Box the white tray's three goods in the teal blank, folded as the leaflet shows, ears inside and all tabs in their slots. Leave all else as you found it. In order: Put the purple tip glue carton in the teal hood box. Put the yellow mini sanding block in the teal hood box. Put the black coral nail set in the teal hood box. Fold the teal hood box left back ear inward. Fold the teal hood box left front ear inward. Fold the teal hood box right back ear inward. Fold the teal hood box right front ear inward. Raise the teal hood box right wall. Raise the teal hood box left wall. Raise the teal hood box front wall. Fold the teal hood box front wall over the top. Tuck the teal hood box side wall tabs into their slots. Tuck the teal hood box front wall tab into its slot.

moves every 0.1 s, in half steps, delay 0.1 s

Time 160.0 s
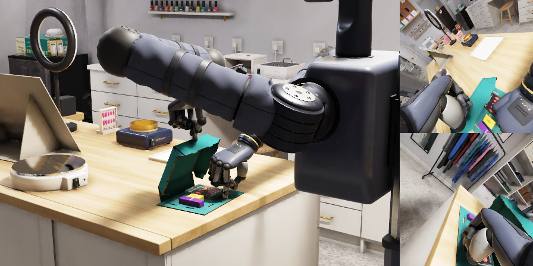C513 R515632633476597493429478433000t521544580i517547624m506543574r490540567l478539560e593559707 L495598640500600500553500415000t521456581i519460621m506456574r490460566l478461560e464534553

Ri499506501 L500534498i498489504
L502536498i498490504
L500530498
Ri499507501 L498518502i498490504
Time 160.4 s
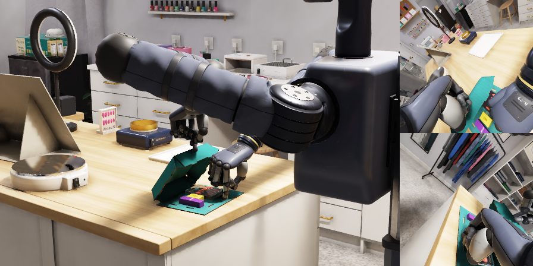C513 R515632633476597493429478433000t521544580i517547624m506543574r490540567l478539560e593559707 L497604639500600500553500415000t521456580i518455623m506456574r490460566l478461560e463537554

Ri499507502 Li498492503
Ri499508502
Ri499509502 Li498492502
Ri499509502 L492504490
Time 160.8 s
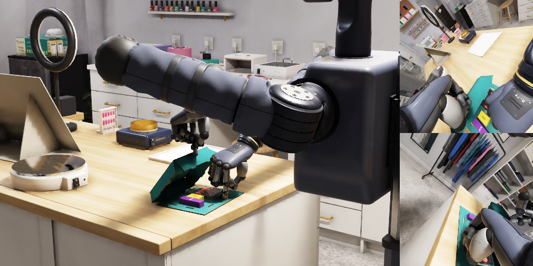C513 R515632633476597493429478433000t521544580i517547624m506543574r490540567l478539560e593559707 L497605639500600500553500415000t521456580i517453624m506456574r490460566l478461560e463537554

Ri499510502 L487502462i498491502
Ri499510502 L478502439502498498500i498490503e488500432
Ri499510502 L468500431504496492500i499496501e489506412
Ri498511502 L458498427504494488500i499499500e489516392
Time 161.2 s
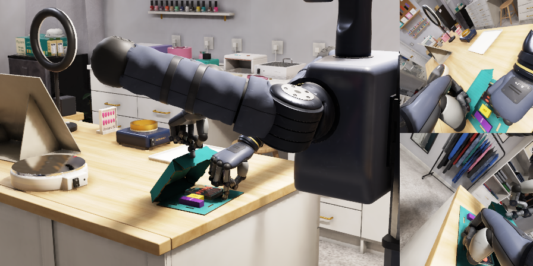C513 R515632633476597493429478433000t521544580i517548625m506543574r490540567l478539560e594559707 L494604628502600502554500416000t521456580i516445626m506456574r490460566l478461560e461538540

L448498422505492482500i500501500e496526372
R500504500i498512502 L442498430507488480500i500501500e504534370
R500476502 L436498448511486478500i500501500e513536388
R501454518498510494500i499508501 L431498482511486478500i501505499e512526428
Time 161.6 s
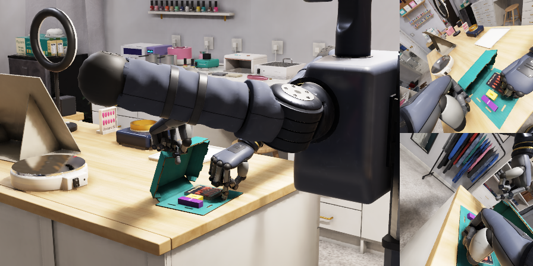C513 R515630633478597493429479433000t521544580i516555626m506543574r490540567l478539560e594557706 L482603613516598508561497421000t521456580i516447626m506456574r490460566l478461560e462545514

R509450540494526488500i501497499e536444499 L423500518511486476500i501505499e503520474
R516456563491540482500i501494498 L421504542513484476500e496516504
R518462575487546478500i501495499 L418504552515482476500
R518466579487548478500i500499500 L437504540511486482500
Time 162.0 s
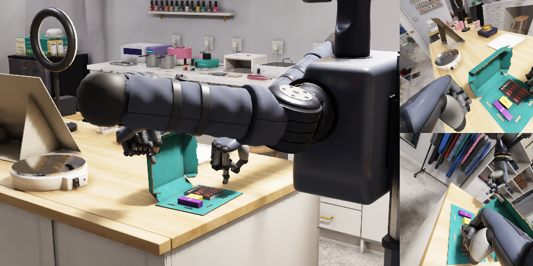C513 R518621643486599492414484452000t521544580i517547624m506543574r490540567l478539560e605547706 L468603619530594519568493427000t521456580i517452625m506456574r490460566l478461560e462549512

R518466579487550478500e566500498 L469502519
R510464576487550478500e554508500 L494500504502498498500
R498466578485548480500e530498497
R468468575481548483500e494484496
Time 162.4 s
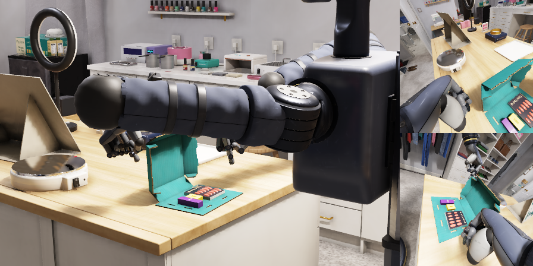C513 R521613660498599484401496489000t521544580i517548624m506543574r490540567l478539560e616546706 L462603623535591523571491430000t521456580i517452625m506456574r490460566l478461560e461549513

R430470568474548489500e462482499
R406472563472546493500e440486500
R400472561472546495500e430488498
R424478548478536497500
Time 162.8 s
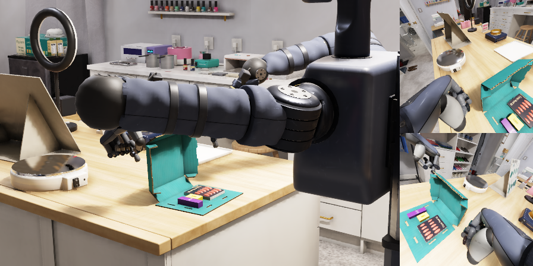C513 R505606674497594465403506524000t521544580i517547624m506543574r490540567l478539560e605543705 L462604623534591523571491430000t521456580i517452625m506456574r490460566l478461560e461550513

R465490521490518500500
R494498504
hold
hold
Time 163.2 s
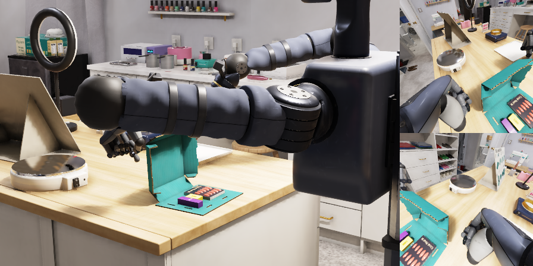C513 R498604678493591459407509535000t521544580i517547624m506543574r490540567l478539560e602543705 L462603623534591523571491430000t521456580i517452625m506456574r490460566l478461560e461550513

R492498484 L510496512
R485494468 L523492525
R487494460 L533494521500502500500
R497496460500502500500 L536500509
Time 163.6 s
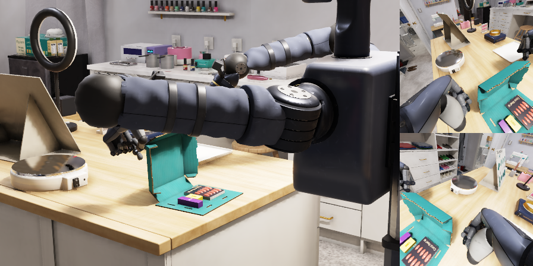C513 R496603673493591459407509535000t521544580i517547624m506543574r490540567l478539560e598541704 L466602626535591523570491429000t521456580i517452625m506456574r490460566l478461560e461549517

R511502462 L538504497
R523506467 L538508487
R529512469502500500500e510492498 L536514485498500502500i500501500
R529518471 L536520485
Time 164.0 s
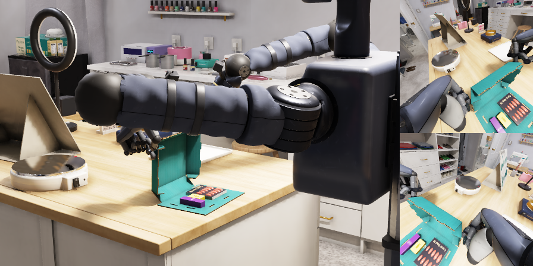C513 R499604666492591459407509536000t521544580i517547624m506543574r490540567l478539560e600539704 L473604625534591523570491429000t521456580i517452625m506456574r490460566l478461560e461549517

R529522473502498498500 L534522485498500502500
R529524475504498498500 L532522485498500502500e500500500
R527526475506500498500i500502501 L530524485496500504500i499498501
R527526475506502498500 L530526487496498508500
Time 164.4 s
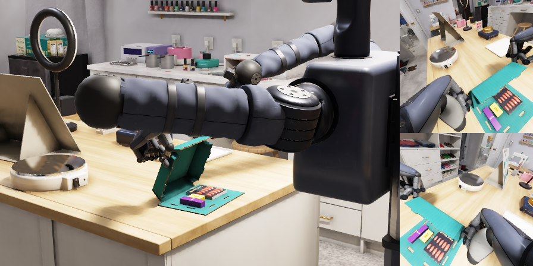C513 R505608661493592462407508536000t521544580i517547624m506543574r490540567l478539560e601540704 L481608622532592521570492430000t521456580i518454624m506456574r490460566l478461560e460550517

R525530477510504498500i499502501 L530530489496496510500
R521534479512504500500 L528534489496496510500
R519536479514504500500 L524534491496496512500
R517538481516506500500e474510501 L522536493494494514500i500499500
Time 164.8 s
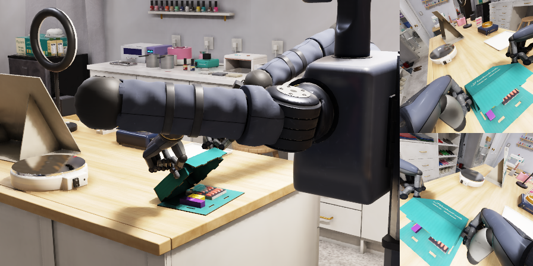C513 R511615656493595469408505539000t521544580i517547624m506543574r490540567l478539560e599543705 L487615619525595519573495432000t521456580i517453624m506456574r490460566l478461560e459552521

R511538480520510499500i499503501 L522536497491492518500
R507538480522510497500 L520536501489490518500i500501500
R504532484514506498500i499504501 L514530502494494512500i499498501
R502522490 L510522500i499500500
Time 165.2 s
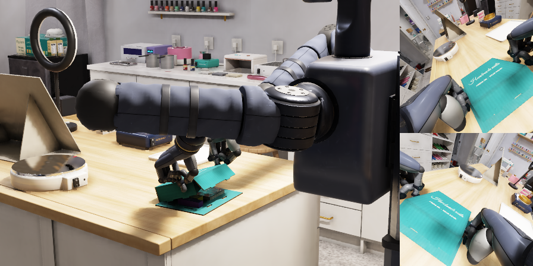C513 R513623653492598484411500545000t521544580i517548625m506543574r490540567l478539560e590546704 L490623618512598514577499437000t521456580i517452624m506456574r490460566l478461560e458555532

R502516492504500498500 L508514500498500502500i500499500e501502520
R500514494506500496500i499503501 L506512502494500504500
R498512496506498496500 L502510504494500506500
R498510496506498496500 L502510504494500506500i499497501
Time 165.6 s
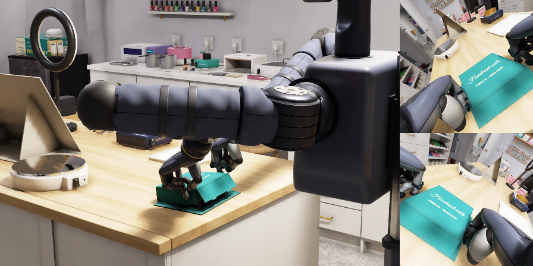C513 R514627652493599487411500546000t521544580i517549625m506543574r490540567l478539560e588547704 L491626617509599512578500437000t521456580i517452624m506456574r490460566l478461560e458555535

R498506496506500496500 Li499496501
Ri499500500 L502502504498502500500
Ri500499500
R496500498 Li500503499
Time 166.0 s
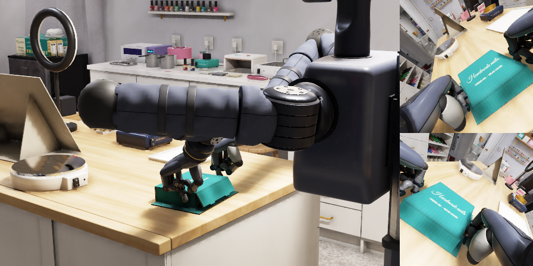C513 R514627652494599490411500547000t521544580i517551625m506543574r490540567l478539560e586547703 L491627617507599509578500437000t521456580i517449625m506456574r490460566l478461560e458555537

Ri500498499 L500500504
R494500500 L498500506i501504499
R482500507 L486500514i501504499
R468500515i499502501 L473498521i500500499
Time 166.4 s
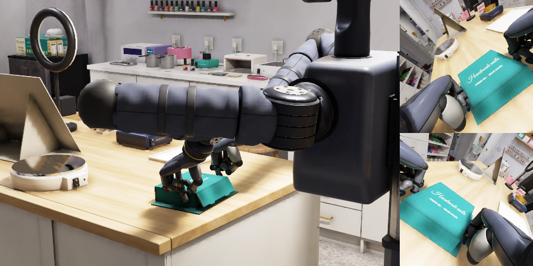C513 R514627653495599490411500547000t521544580i517548624m506543574r490540567l478539560e586547703 L491627617507599509578500437000t521456580i517452624m506456574r490460566l478461560e458555537

R461500519i499503501e486492496 L465498527i500502499
R461498521i500501500e486490494 L463498529
R461498521i500497499e488492496 L465498529i501504499
R465498521498498500500e490496496 L467498523i500502499
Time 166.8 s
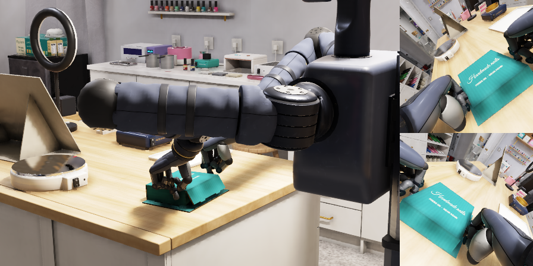C513 R506627658495599490411500546000t521544580i517548624m506543574r490540567l478539560e583546702 L483627622507599509578500437000t521456580i518454623m506456574r490460566l478461560e458555536

R483496521494498504500 L474496505504500496500i500503499
R503492524490496506500 L480492485508502492500i501503499
R513474524494484504500i500501500 L485474480506516496500i500501500
R511454520502470500500 L485452484500530502500i500499500e508464444
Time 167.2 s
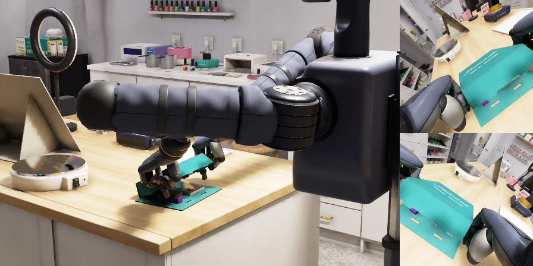C513 R504626663493599485410500544000t521544580i517547624m506543574r490540567l478539560e591545704 L478626622511599512576500435000t521456580i518458622m506456574r490460566l478461560e458554528

R507444518504466498500e544466499 L484444486498536504500i499497501e512454450
R505448518504466498500e540478499 L484448488498534502500i499495502
R502468512502478500500i500502501 L490468494498520500500
R500488506 L496488498500508500500
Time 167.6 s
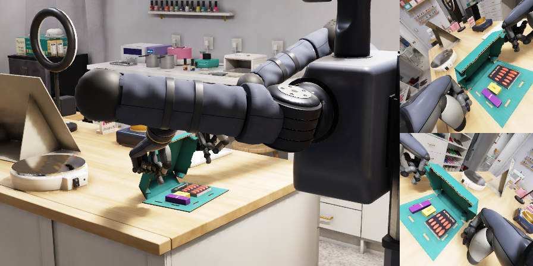C513 R506615667497599486402500521000t521544580i518545624m506543574r490540567l478539560e598539704 L475615619511599509558500419000t521456580i517453624m506456574r490460566l478461560e460547519

hold
Ri499501500
hold
hold
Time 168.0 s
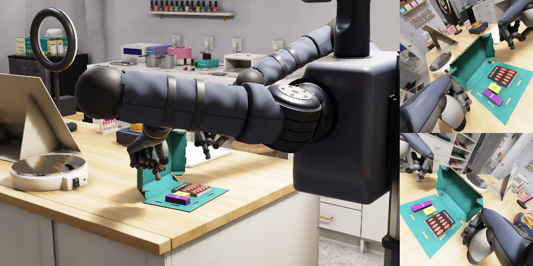C513 R506614667497599486402500519000t521544580i517546624m506543574r490540567l478539560e599539704 L474614619512599509557500418000t521456580i517452624m506456574r490460566l478461560e460547519

hold
Ri500502501 L500502500
hold
hold
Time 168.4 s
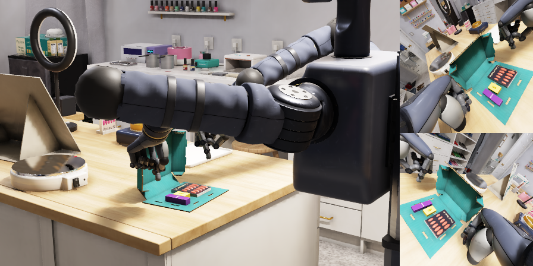C513 R506615667497599486402500520000t521544580i518547624m506543574r490540567l478539560e599539704 L474614619512599509557500418000t521456580i517452624m506456574r490460566l478461560e460547519

hold
Lt500500502i500497501
Lt499502518i498483504
Lt496519538i497462504
Lt495542539i498452499l501500500
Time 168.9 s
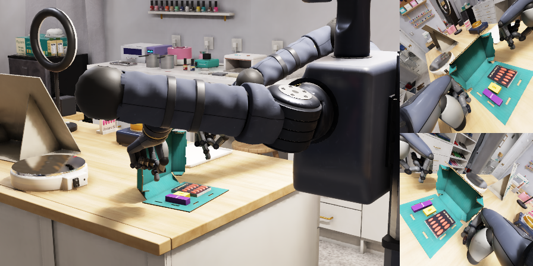C513 R506615667497599486402500520000t521544580i518547624m506543574r490540567l478539560e599539704 L474614619512599509557500418000t520459601i515433629m506456574r490460566l478461560e460547519

Lt495551522i500461495
hold
hold
Lt500506499
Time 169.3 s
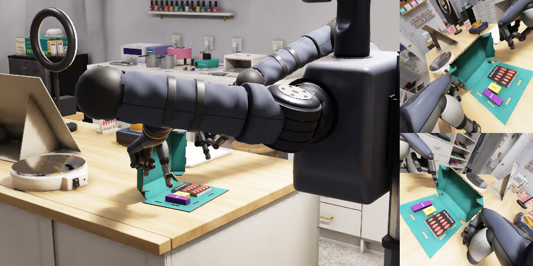C513 R506615667497599486402500520000t521544580i518547624m506543574r490540567l478539560e599539704 L474614619512599509557500418069t515511623i515397625m506456574r490460566l478461560e460547519

Lt500503499
hold
Lt500501500
hold
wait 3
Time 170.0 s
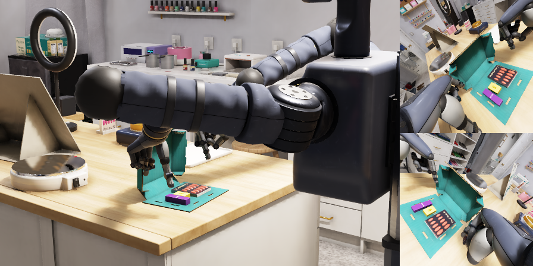C513 R506615667497599486402500520000t521544580i518547624m506543574r490540567l478539560e599539704 L474614619512599509557500418071t515512623i515397625m506456574r490460566l478461560e460547519

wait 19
R472502487504478500500 L522502509504502508500t500489502i500507501
R443504476506458500500 L544504515512502514500t500485502i500512501
R431506474508452500500 L549506520515504516500t500492502i500507501
R431504474508450502500 L547506519515504516500t500486502i500512502m500500498r500500498l500499498
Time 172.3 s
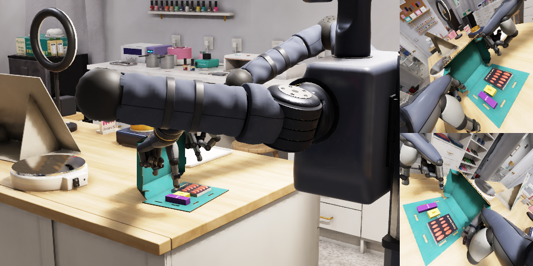C513 R494616662501600491400500490000t521544580i518547624m506543574r490540567l478539560e588538702 L483615623502599516554513417053t515500625i515408627m506456574r490460566l478461559e459549523

R433502474508450504500 L551504520515504518500t500499499i500500499m500500499r500499500l501500500
R433504474508450504500 L553504520515504518500t500503498i500497498m500500501r500500501e494522554
R435504474508450502500 L551506520514504516500t500505498m500500501r500500501l500500501e496524558
R435506474508452502500 L549506522514504516500t500501499i500498499e498528564
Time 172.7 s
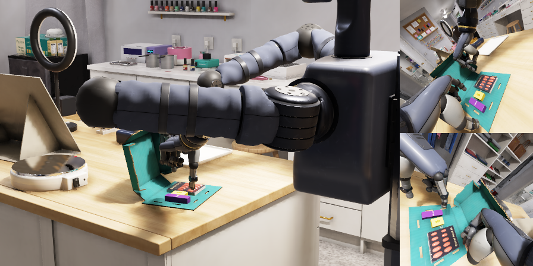C513 R479616657501600497411500454000t521544580i518547624m506543574r490540567l478539560e573546698 L493616628489596527549529418053t515499624i515407625m506456574r490460566l479461560e458555534

R441514474506456504500 L549508522515504516500t501482501i501516501m500500498r500500498l500500499e500530568
R453526479506462504500 L547510521515504516500t500498500i500503500m500500501r499500500l501500500
R476546487504478502500 L533518525510504512500m500500501r500500501
R496562494 L517526525504502506500m500500501r500500501l500500501
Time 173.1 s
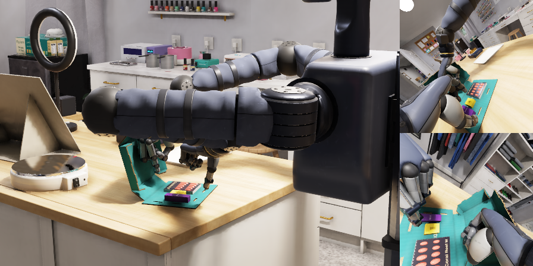C513 R471624653501600500424500435000t521544580i518547624m506543574r490540567l478539560e561557694 L501619633480591536543541420047t515495624i515411626m506456575r490460566l479461559e458562548

R502544500 L506518516
L502506504i500499500
R500500500
hold
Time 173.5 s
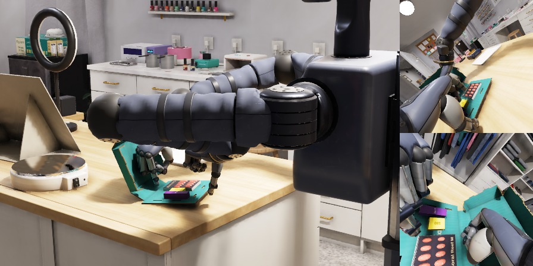C513 R471628653500600500423500436000t521544580i518547624m506543574r490540567l478539560e561560694 L502621634480591536543541420049t515497624i515409625m506456575r490460566l479461560e459564551

hold
hold
L498500502
R498498500 L498498502
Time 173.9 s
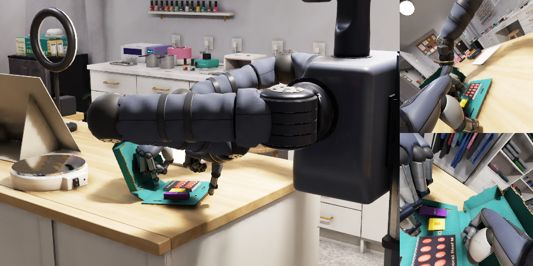C513 R471628653500600500423500436000t521544580i518547624m506543574r490540567l478539560e561560694 L502621634480591536543541420049t515497624i515409625m506456575r490460566l479461560e459564551

hold
R500498500500498500500
hold
hold
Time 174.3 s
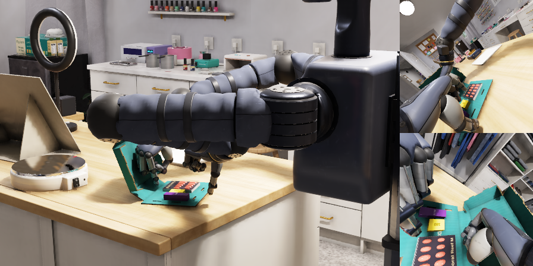C513 R471628653500600500424500435000t521544580i518547624m506543574r490540567l478539560e561560694 L501620635480591536543541420049t515497624i515409625m506456575r490460566l479461560e459564551

hold
L485474474488488492500
R504498500 L472450447477476483500e495436460
R522482495e516476510 L464448439477472479500e496436442
R542466495500502500500 L460458439483470475500e498456428
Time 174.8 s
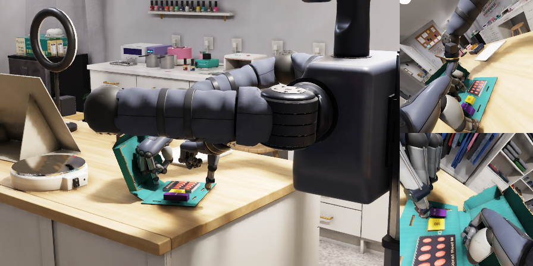C513 R473627653500600500424500435000t521544580i518547624m506543574r490540567l478539560e563558694 L496613625486596522558526423049t515497624i515409625m506456575r490460566l479461560e458555543

R556458502500504500500 L456468441489468472500e501472416
R566460514500506500500 L454476445493468470500e505484410
R569460534500514500500 L452480446495468470500
R570460556498522498500 L455480451497470472500
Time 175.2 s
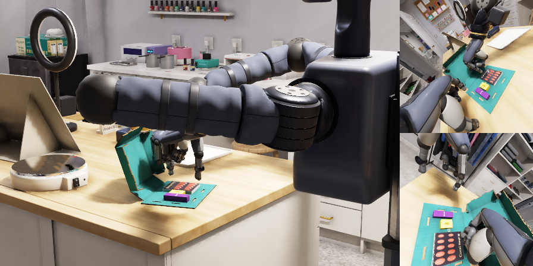C513 R485619655499600500421500438000t521544580i518547624m506543574r490540567l478539560e576550701 L488608614501599516576509436049t515497624i515409625m506456575r490460566l479461560e459551523

R562466578490532494500e591482527 L473486469496480484500
R547472591482542491500e583492521 L492496490
R535476599478546489500e570498514
R527480597480544489500e558504510
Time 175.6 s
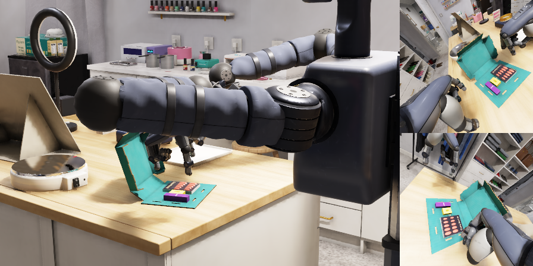C513 R497611672502600491408499462000t521544580i518547624m506543574r490540567l478539560e594547705 L484605608510598515584500446049t515497624i515409625m506456575r490460566l479461560e460551517

R514486558488528494500e532504505
R505494518e510496500
Re502498500
R498500498
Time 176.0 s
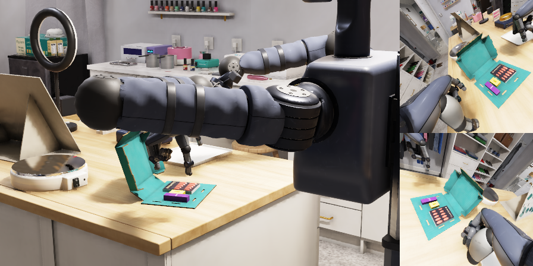C513 R500609682504598483402500478000t521544580i518547624m506543574r490540567l478539560e599548706 L484606608509598515584500445049t515497624i515409625m506456575r490460566l479461560e460551517

hold
hold
Lt515491502i501491498m500500505r500500501
R500500498 Lt544467495i503475493m499489531r500502514l500501504
